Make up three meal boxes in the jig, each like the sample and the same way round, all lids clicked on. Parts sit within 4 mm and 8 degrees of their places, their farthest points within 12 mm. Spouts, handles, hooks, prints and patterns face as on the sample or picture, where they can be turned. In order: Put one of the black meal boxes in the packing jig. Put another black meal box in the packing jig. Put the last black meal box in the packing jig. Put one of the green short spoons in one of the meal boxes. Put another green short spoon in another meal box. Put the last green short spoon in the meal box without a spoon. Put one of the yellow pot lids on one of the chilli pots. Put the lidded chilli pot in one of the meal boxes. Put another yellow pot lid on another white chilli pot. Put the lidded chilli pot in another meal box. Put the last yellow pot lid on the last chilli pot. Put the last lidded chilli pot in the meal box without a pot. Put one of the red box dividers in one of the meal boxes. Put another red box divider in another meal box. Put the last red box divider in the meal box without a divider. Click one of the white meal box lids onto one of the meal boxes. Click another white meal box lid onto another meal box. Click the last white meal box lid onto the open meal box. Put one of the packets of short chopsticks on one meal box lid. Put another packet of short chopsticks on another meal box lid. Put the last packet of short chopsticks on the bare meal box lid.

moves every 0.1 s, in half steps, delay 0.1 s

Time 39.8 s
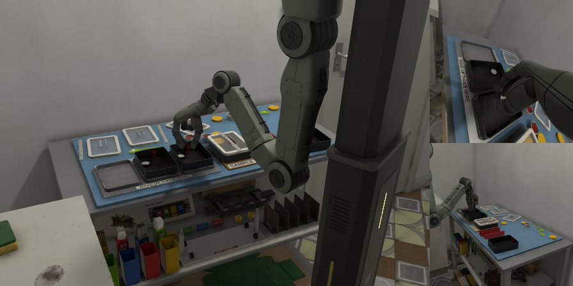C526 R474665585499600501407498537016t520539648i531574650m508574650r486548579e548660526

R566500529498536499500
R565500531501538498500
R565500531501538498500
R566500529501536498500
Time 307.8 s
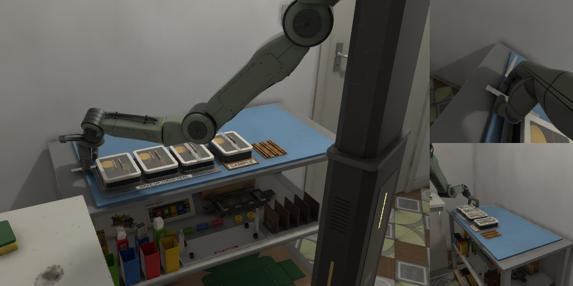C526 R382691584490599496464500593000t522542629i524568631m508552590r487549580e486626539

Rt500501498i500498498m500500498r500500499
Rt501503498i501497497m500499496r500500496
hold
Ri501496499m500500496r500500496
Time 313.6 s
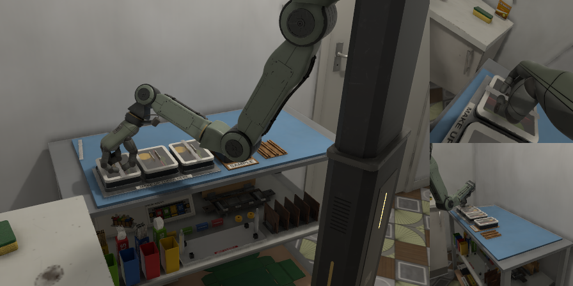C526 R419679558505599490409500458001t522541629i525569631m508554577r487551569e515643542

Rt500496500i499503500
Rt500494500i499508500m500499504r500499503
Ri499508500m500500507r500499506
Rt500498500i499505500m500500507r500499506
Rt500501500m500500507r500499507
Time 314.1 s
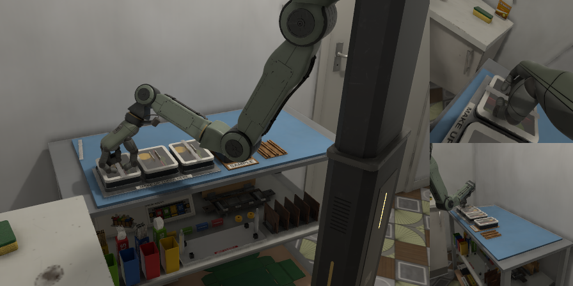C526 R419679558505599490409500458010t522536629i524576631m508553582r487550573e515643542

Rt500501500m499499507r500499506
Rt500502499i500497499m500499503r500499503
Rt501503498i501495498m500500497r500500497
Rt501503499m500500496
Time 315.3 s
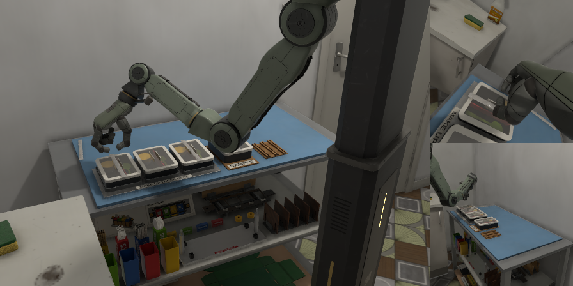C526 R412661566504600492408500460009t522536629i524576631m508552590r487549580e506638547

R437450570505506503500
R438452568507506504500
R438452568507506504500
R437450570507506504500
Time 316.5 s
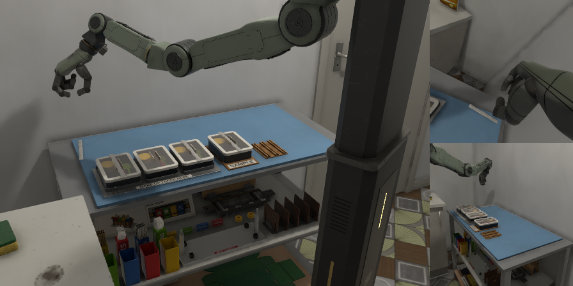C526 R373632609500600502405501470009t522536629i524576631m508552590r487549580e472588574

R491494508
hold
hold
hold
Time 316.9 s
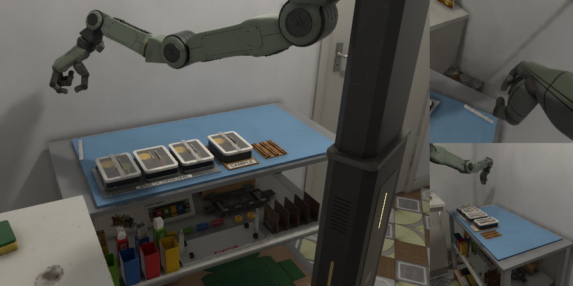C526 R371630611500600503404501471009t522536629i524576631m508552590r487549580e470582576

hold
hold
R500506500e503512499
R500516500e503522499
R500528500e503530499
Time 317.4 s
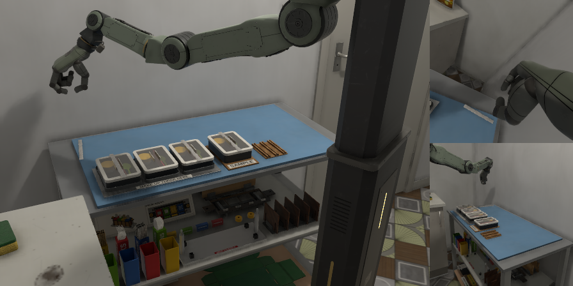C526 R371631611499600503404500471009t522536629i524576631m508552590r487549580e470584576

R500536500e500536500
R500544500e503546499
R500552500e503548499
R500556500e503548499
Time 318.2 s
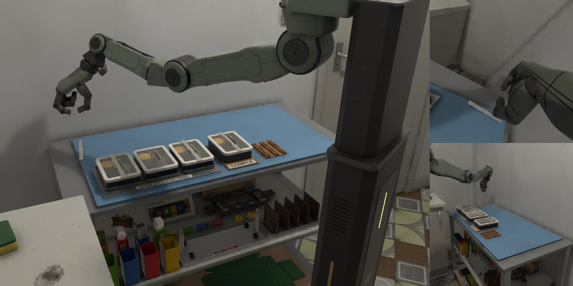C526 R371651611499600503404500471009t522536629i524576631m508552590r487549580e470604575

R500546500e500546500
R500544500e500546500
R500544500e500546500
R500542500e500546500
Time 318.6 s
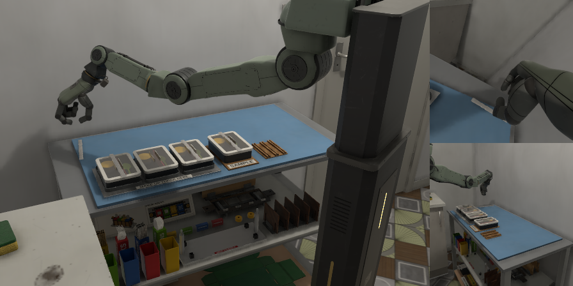C526 R371662611499600503404500471009t522536629i524576631m508552590r487549580e470615575

R500544500e500546500
R500544500e500546500
R500544500e500546500
R500544500e500546500
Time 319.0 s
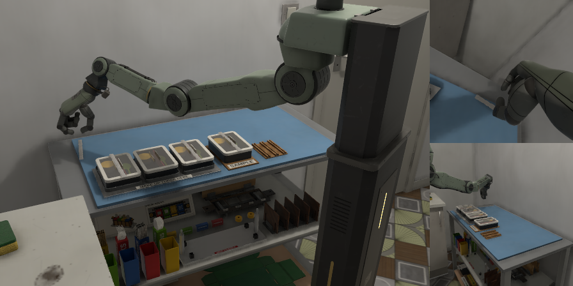C526 R371670611499600503404500471009t522536629i524576631m508552590r487549580e470622575

R500544500e500546500
R500538500e500544500
R500528500e500540500
R500518500
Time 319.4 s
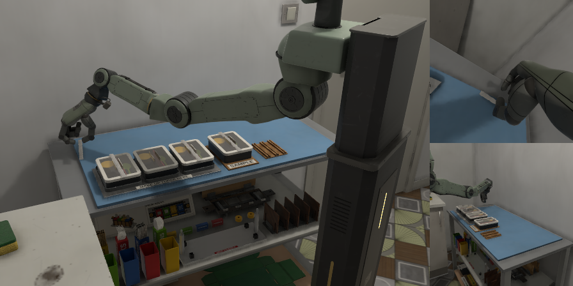C526 R371680611499600503404500471009t522536629i524576631m508552590r487549580e470632575

hold
hold
hold
hold
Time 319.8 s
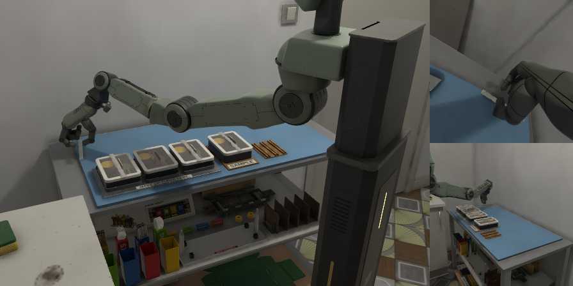C526 R371682611499600503404500471009t522536629i524576631m508552590r487549580e470635575

R500514500
R500524500
R500530500
R500530500
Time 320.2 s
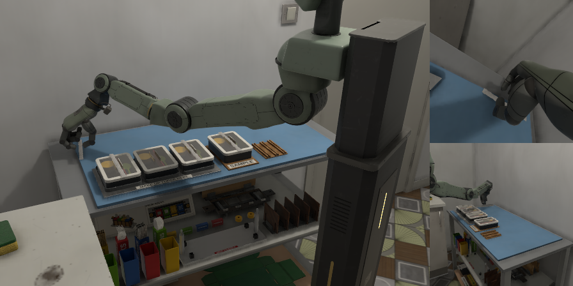C526 R371685611499600503404500471009t522536629i524576631m508552590r487549580e471635575

R500526500
R502522501
R511512504500496500500
R519504507499490502500
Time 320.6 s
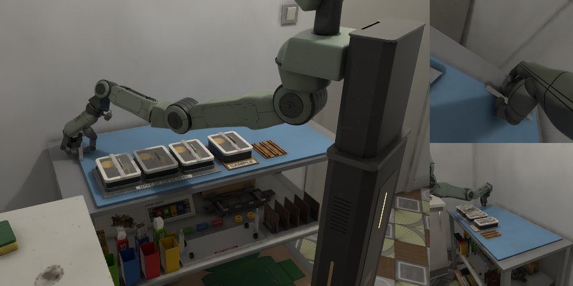C526 R371691611500600503404501471009t522536629i524576631m508552590r487549580e471637576

R524500507501486503500
R522500506500486500500
R514500504
hold
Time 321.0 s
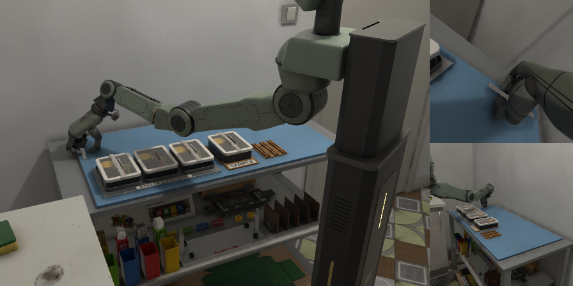C526 R376691612498600503408500462009t522536629i524576631m508552590r487549580e473638577

hold
hold
hold
R494502499500498500500
R488504497
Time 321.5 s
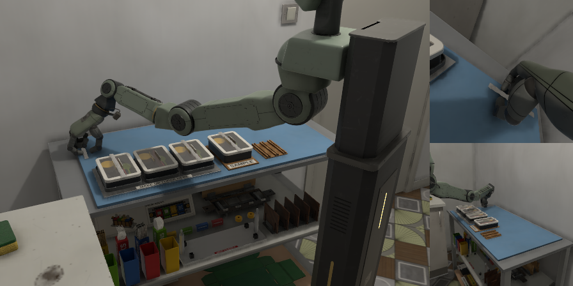C526 R376691612499600503408500462009t522536629i524576631m508552590r487549580e473637577

R489506498
R496508500
R500506500i499502501
hold
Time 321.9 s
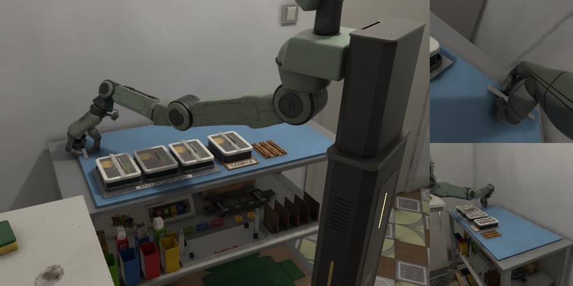C526 R374691612499600503408500461008t522536629i524575630m508552590r487549580e472634578

Ri499503501
Rt500502500i500500501
Rt500505500i500497501
hold
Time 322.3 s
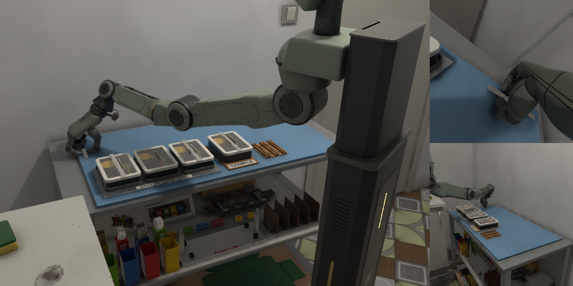C526 R375691612498600503408500461008t522536628i524575629m508552590r487549580e472634578

Ri500496501
Ri500496501
Rt500502500i500496501
Rt500502500i501495500
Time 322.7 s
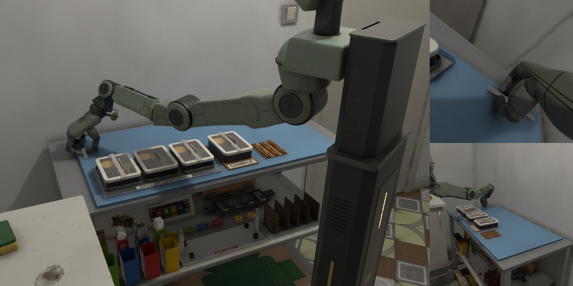C526 R374691611498600503408499461002t522541629i524572630m508552590r487549580e472634578

R503508502t500503500i501495500
Rt500504500i501495500
Rt500500499i500499500
Rt500502498i500498498m500500498r500500498
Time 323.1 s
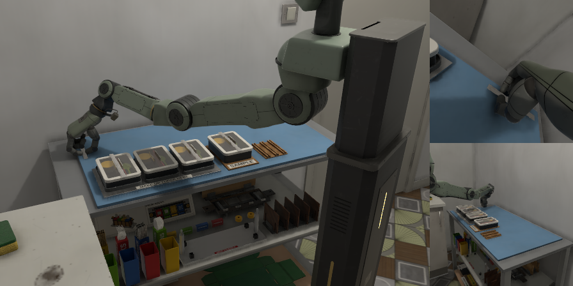C526 R374691611498600503408499461000t522543629i525569631m508552590r487549580e472634578

Rt500503498i500497498m500499496r500500496
hold
Rm500500496r500500496
Ri501496499m500500496r500500497
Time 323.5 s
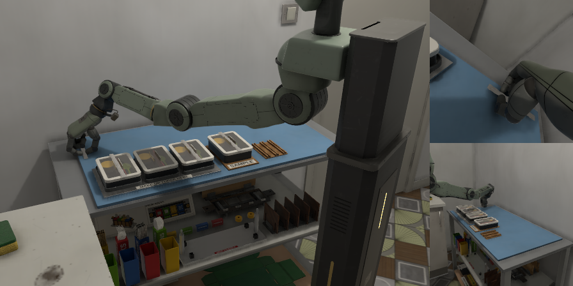C526 R374691611498600503408500461000t522543628i524569630m508551586r487549576e472634578

Rm500500496r500500497
Rm500500496r500501497
R503506502
R503498502i500496499m500500497r500501497
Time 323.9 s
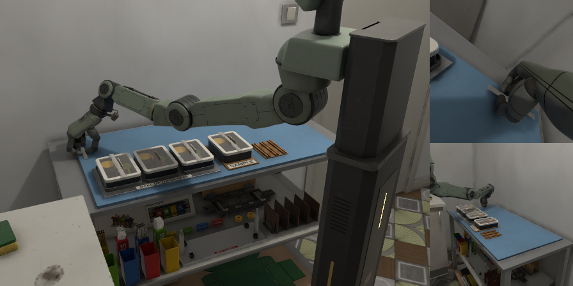C526 R374691612498600503408499461000t522543628i525569630m508552581r487549572e472634578

R503490502
R502484501m500501497r500501497
R500482500
hold
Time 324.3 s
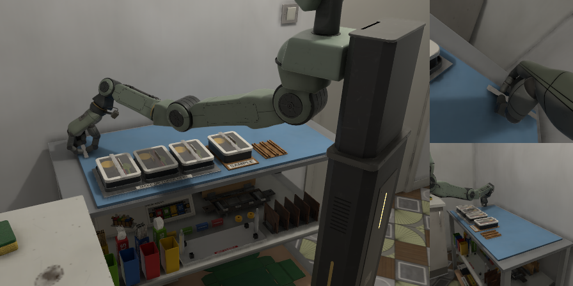C526 R375689612499600503408500461000t522543628i524569630m508552578r487550569e472635578

hold
R500500500
hold
hold
R500496500
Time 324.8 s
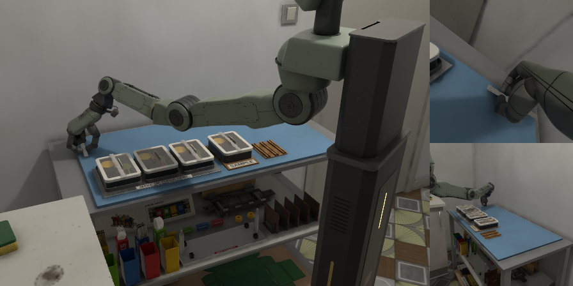C526 R375688612499600503408500461000t522543628i524569630m508553577r487551568e472635578

R500488500e500492500
R500480500e500482500
R500474500e500472500
R500468500e500466500
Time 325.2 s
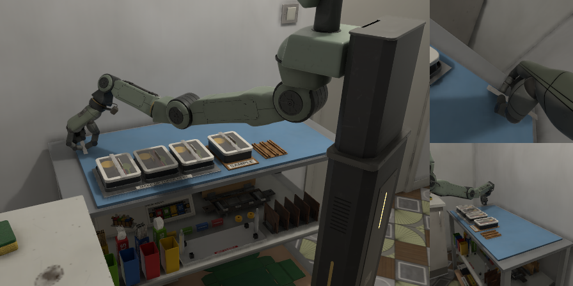C526 R374684612499600503408500461000t522543628i524569630m508553577r487551568e472631578

R500460500e500462500
R500454500e500460500
R500452500e500460500
R500458500e500462500
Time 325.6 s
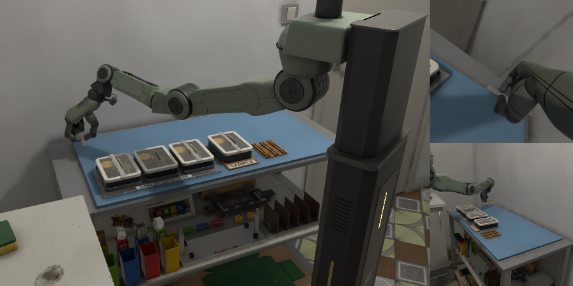C526 R374676612499600503408500461000t522543628i524569630m508553577r487551568e472624578

R500462500e500464500
R500466500e500466500
R500466500e500466500
R503466499e501466498
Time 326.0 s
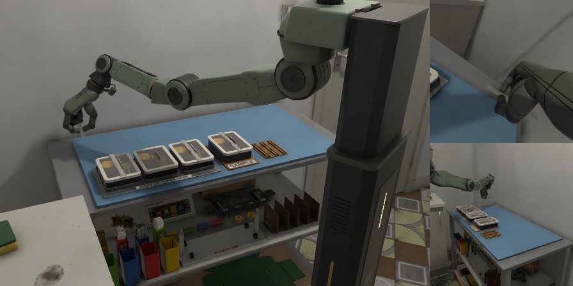C526 R374667612499600503408500461000t522543628i524569630m508553577r487551568e472616578

R503462499e501462498
R500456500e500456500
R500458500e500456500
R500458500e500458500
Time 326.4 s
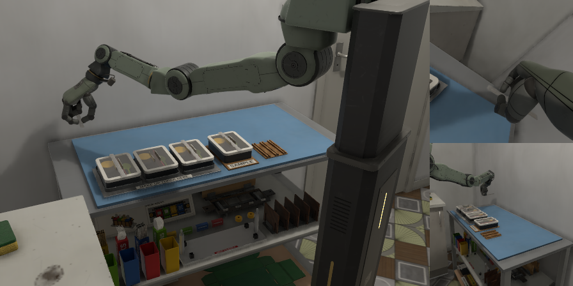C526 R374658612499600503408500461000t522543628i524569630m508553577r487551568e472608578

R500460500e500460500
R500462500e500460500
R500460500e500458500
R500458500e500458500
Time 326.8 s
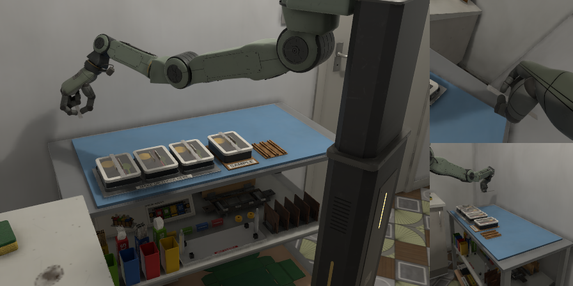C526 R375648612499600503408500461000t522543628i524569630m508553577r487551568e472596578

R500460500e500460500
R500462500e500462500
R500462500e500462500
R500462500e500462500
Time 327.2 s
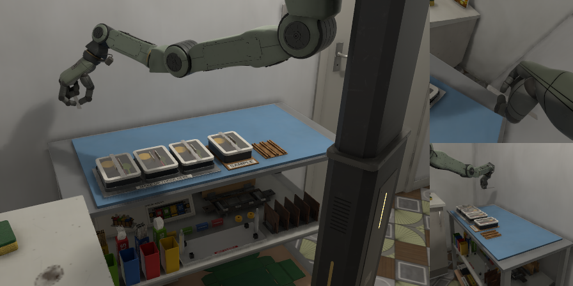C526 R374641612499600503408500461000t522543628i524569630m508553577r487551568e472590578

R500462500e500462500
R500464500e500464500
R500464500e500464500
R500462500e500464500
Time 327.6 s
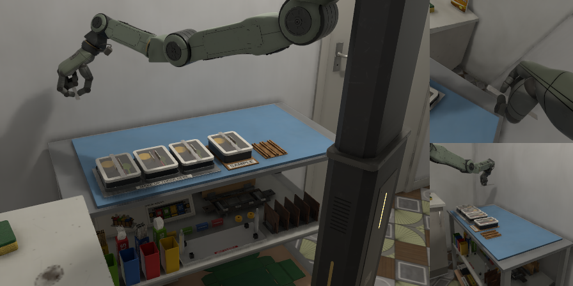C526 R374633612499600503408500461000t522543628i524569630m508553577r487551568e472582578

R500464500e500464500
R501464498e500464500
R501460498e500462500
R500460500e500460500
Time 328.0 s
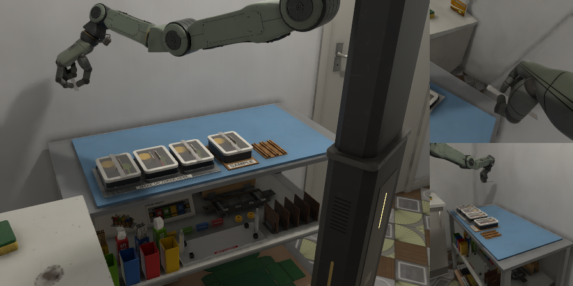C526 R374624612499600503408500461000t522543628i524569630m508553577r487551568e472574578

R500462500e500460500
R500462500e500460500
R500460500e500460500
R500460500e500460500
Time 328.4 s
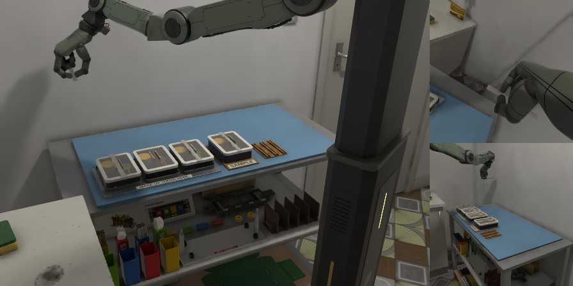C526 R374616612499600503408500461000t522543628i524569630m508553577r487551568e472565578

R500460500e500460500
R502466501e500462500
R502472501e500462500
R500480500e500472500
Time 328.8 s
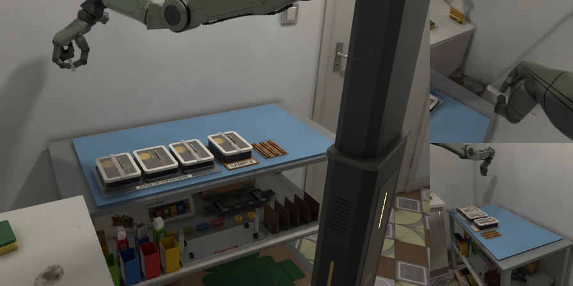C526 R375608612499600503408500461000t522543628i524569630m508553577r487551568e472556578

R500488500e500486500
hold
Rt501503499i501495498m500501499r500501500
R500498500
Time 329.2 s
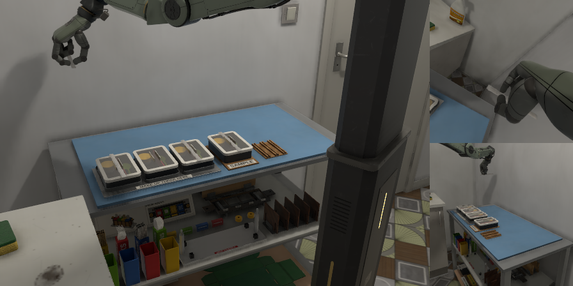C526 R375606612499600503408500461000t522543628i524569630m508553577r487551568e472552578

hold
hold
R506506497500510500500
R515514495500520500500
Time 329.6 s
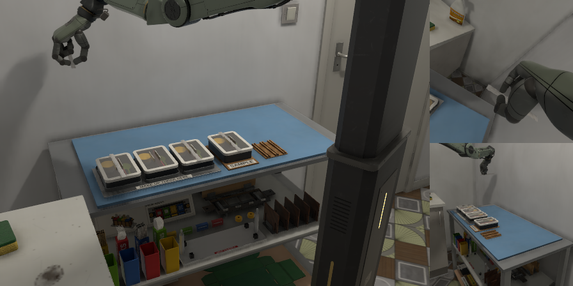C526 R375606612499600503407500464000t523542629i525568631m508554576r487552568e473555577

R523522492501528498500
R526522492501534498500
R527524490501538498500
R527524490500538500500
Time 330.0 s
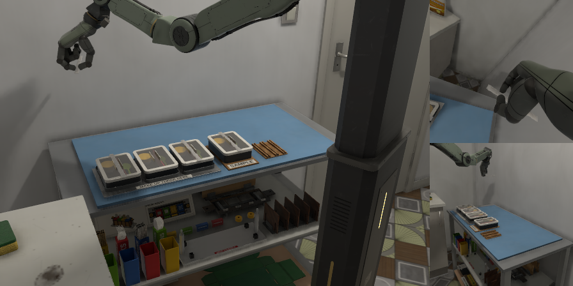C526 R380611610500600504401501488000t523542629i525568631m508554576r487552568e479574570

R527526490500536500500
R527526490499536497500
R527526490499536497500
R527524493501536498500
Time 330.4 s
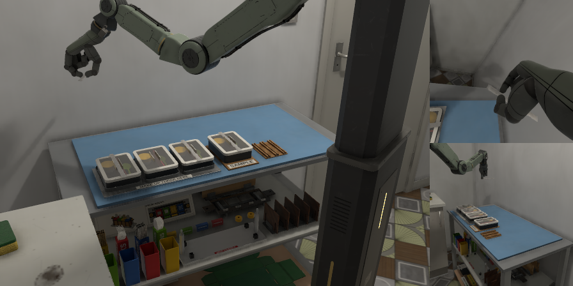C526 R386616608501600503401501513000t523542629i525568631m508554576r487552568e484583565

R527526490501536498500
R527524490501536498500
R526526492499538497500
R526526492499538497500
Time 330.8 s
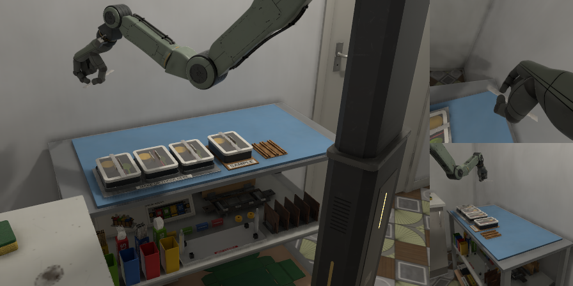C526 R392622606503600502410502544000t523542629i525568631m508554576r487552568e490593557

R527526493501536498500
R527524493501536498500
R527524490501536498500
R527524490498536499500
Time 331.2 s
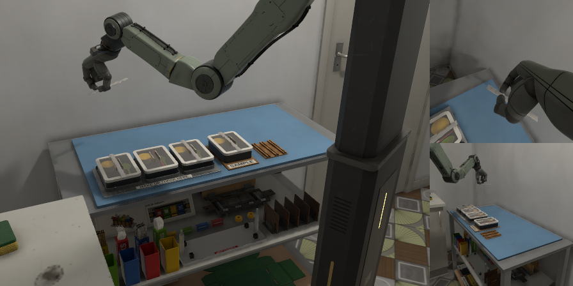C526 R398627605504600501424502565000t523542629i525568631m508554576r487552568e493598552

R526526492498536499500
R526526492499536497500
R528524491501536498500
R527524490501536498500
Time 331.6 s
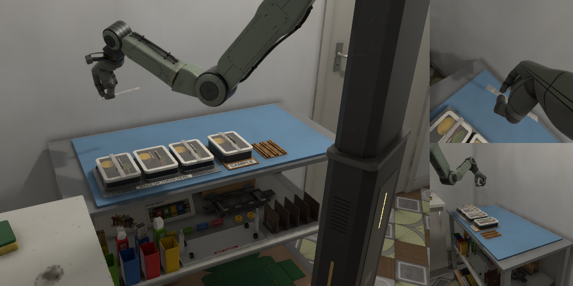C526 R404633603505600499445503583000t523542629i525568631m508554576r487552568e496601548

R528526491499538497500
R527524493498538499500
R526526492498536499500
R526526492499536497500
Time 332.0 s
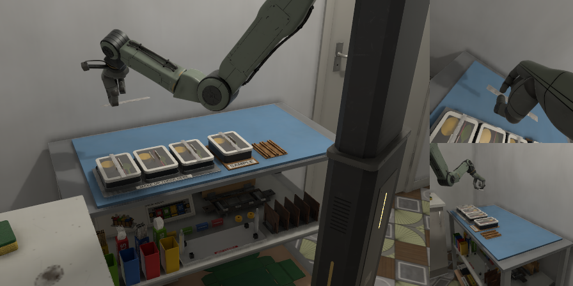C526 R410638600504600497471504596000t523542629i525568631m508554576r487552568e497603544

R527524493501536498500
R528524491500536500500
R528526491498536499500
R527524493498538499500
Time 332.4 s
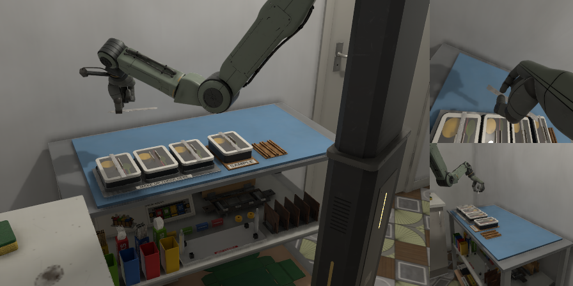C526 R416644598503600495498505600000t523542629i525568631m508554576r487552568e498604542

R527524493498538499500
R526526492498536499500
R527526490498536499500
R528524491498536499500
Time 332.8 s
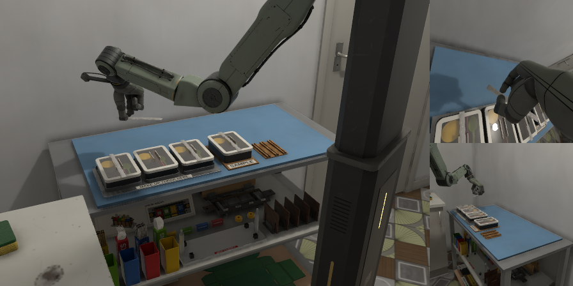C526 R422650597502600494527506596000t523542629i525568631m508554576r487552568e497603541

R528524491498536499500
R527524493500536500500
R527524493500536500500
R528526491498536499500
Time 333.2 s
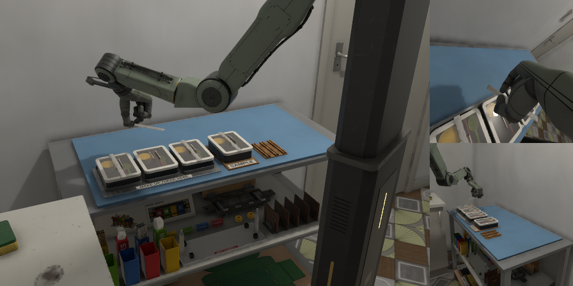C526 R428655595499600493553506585000t523542629i525568631m508554576r487552568e497603542

R527524490499536502500
R527524493501536503500
R528524491500536507500
R528524491503534511500
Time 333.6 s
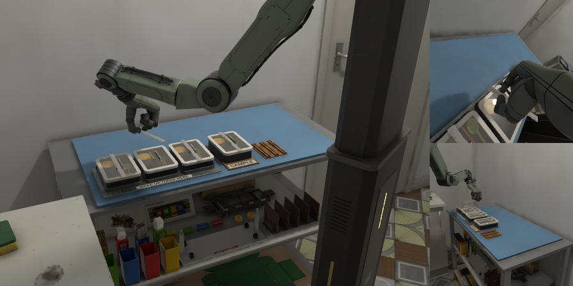C526 R435661593494600494576508564000t523542629i525568631m508554576r487552568e498604542

R528528491502534508500
R526534492500534504500
R517538494495524497500
R507536500491514488500
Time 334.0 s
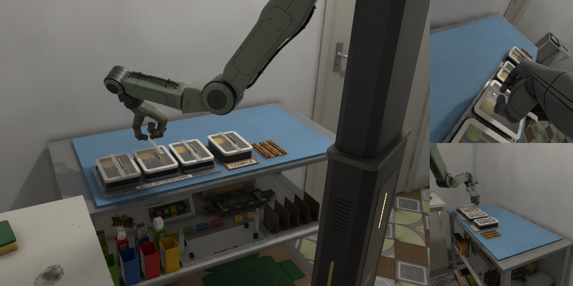C526 R440669591490599496589511545000t523542629i525568631m508554576r487552568e500605543

R502520501493506489500
hold
hold
R500498500
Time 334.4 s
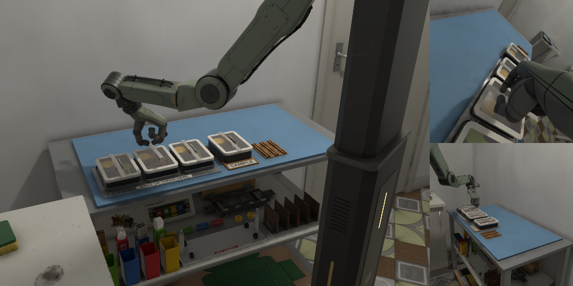C526 R440671591495600493590508542000t523542629i525568631m508554576r487552568e496602545

R500500500
hold
hold
R499508502504496493500
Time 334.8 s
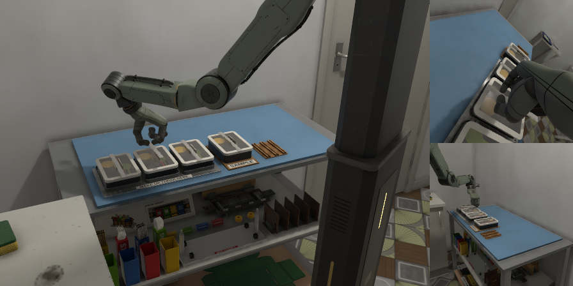C526 R440671591495600493590508542000t523542629i525568631m508554576r487552568e496602545

R499516502507492488500
R498520499506494490500
R498522499503498495500
R500522500501498498500
